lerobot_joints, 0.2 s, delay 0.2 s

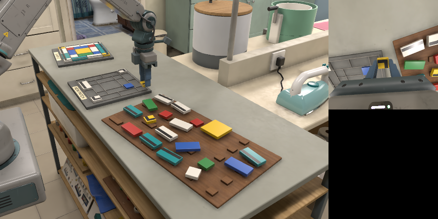R joints -31 47 -12 84 11 51 17, 603 239 57, 0 0 -100, -2 -100 0, 31. Torso joints 533. Base. Camera 158 -732 561, 41 76 -51, 88 -48 0
{"j1.pos": -31.1, "j2.pos": 47.1, "j3.pos": -11.6, "j4.pos": 83.5, "j5.pos": 11.0, "j6.pos": 50.7, "j7.pos": 17.4, "grip.pos": 29, "t1.pos": 532.7, "forward.pos": 0.0, "left.pos": 0.0, "turn_left.pos": 0.0}

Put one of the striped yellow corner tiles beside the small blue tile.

{"j1.pos": -33.2, "j2.pos": 49.5, "j3.pos": -10.7, "j4.pos": 81.1, "j5.pos": 10.5, "j6.pos": 50.5, "j7.pos": 18.1, "grip.pos": 19, "t1.pos": 532.7, "forward.pos": -0.2, "left.pos": 0.0, "turn_left.pos": 0.0}
